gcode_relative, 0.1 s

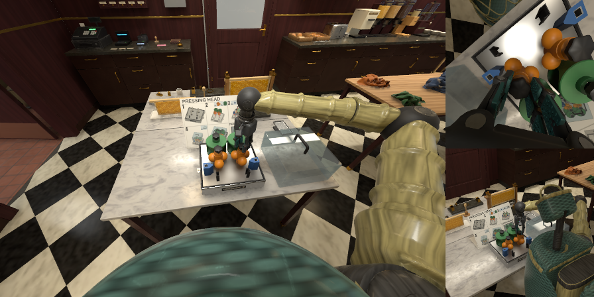R 610 -147 191, 0 0 -100, 76 65 0, 35. Base. Camera 129 -7 690, 68 -7 -73, -10 -100 0

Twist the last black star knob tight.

G91 G1 X0.0 Y0.0 Z0.0 A-0.2 B0.0 C-10.7 S0.0
